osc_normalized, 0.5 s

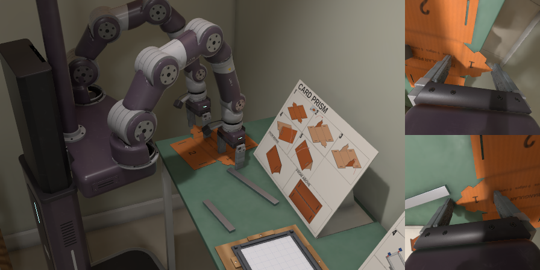R 424 -130 13, 0 1 -100, 0 100 1, 93. L 423 69 17, 0 -10 -99, -1 99 -10, 94. Base. Camera -374 -1266 1058, 43 70 -57, 85 -52 -1

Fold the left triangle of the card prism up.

[-0.001, -0.002, -0.001, 0.000, 0.000, 0.000, -1.00, -0.003, -0.096, 0.202, 0.081, 0.004, 0.003, -1.00, 0.000, 0.000, 0.000]
